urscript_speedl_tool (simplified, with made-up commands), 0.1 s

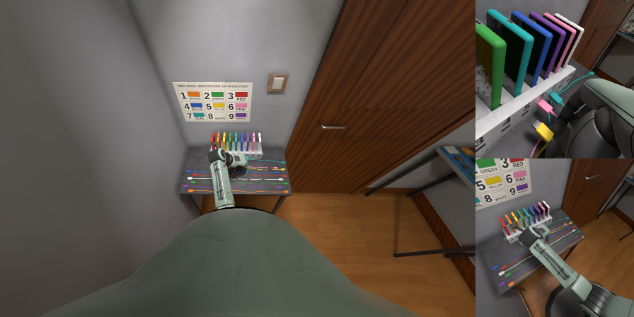R -10 829 539, -11 97 20, 95 4 30, 2, tips 22 41 129, 25 69 131, 8 54 76, -14 52 67. Base. Camera 1644, 0 82 58, 100 0 0

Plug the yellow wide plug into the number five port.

speedl(in_tool([0.051, 0.022, 0.021, -0.02, 0.00, 0.04]), a=5)
rq_move(255)
set_thumb([0.001, 0.015, -0.005])
set_index([0.001, -0.009, -0.006])
set_middle([0.000, 0.000, 0.000])
set_ring([0.000, 0.000, 0.000])
set_base([0.000, 0.000, 0.00])
